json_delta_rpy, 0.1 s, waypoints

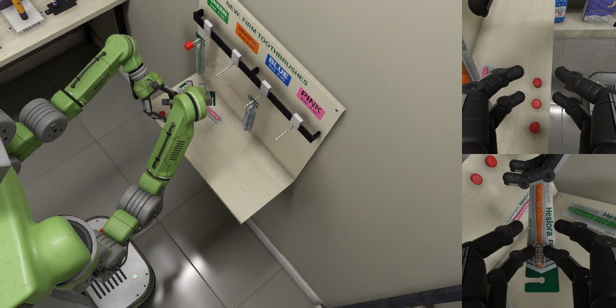R 616 52 222, 43 40 -81, 48 66 58, 36, tips 18 -26 147, 18 26 146, -18 11 147, -18 -12 147. L 539 107 139, 13 -69 -72, -99 -7 -12, 36, tips 18 26 147, 18 -26 147, -18 -26 147, -18 26 147. Base. Camera 176 -468 1389, 32 24 -92, 76 -64 10

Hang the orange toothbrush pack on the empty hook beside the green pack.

{"right": {"position": {"x": -14.2, "y": -20.5, "z": 63.3}, "rotation": {"roll": -39.2, "pitch": -13.4, "yaw": 24.0}, "index": {"index_x": 0.0, "index_y": -0.1, "index_z": 0.1}, "middle": {"middle_x": 0.0, "middle_y": -17.2, "middle_z": -8.2}, "ring": {"ring_x": 0.0, "ring_y": 16.2, "ring_z": -6.8}}, "left": {"position": {"x": 0.2, "y": -0.7, "z": 0.0}, "rotation": {"roll": 0.1, "pitch": -0.1, "yaw": 0.0}, "thumb": {"thumb_x": 0.0, "thumb_y": -0.6, "thumb_z": 0.2}, "index": {"index_x": 0.0, "index_y": -0.3, "index_z": 0.1}, "middle": {"middle_x": 0.0, "middle_y": -0.3, "middle_z": 0.1}, "ring": {"ring_x": 0.0, "ring_y": 0.3, "ring_z": 0.1}}, "base": {"forward": 0.4, "left": 0.0, "turn_left": 0.0}}
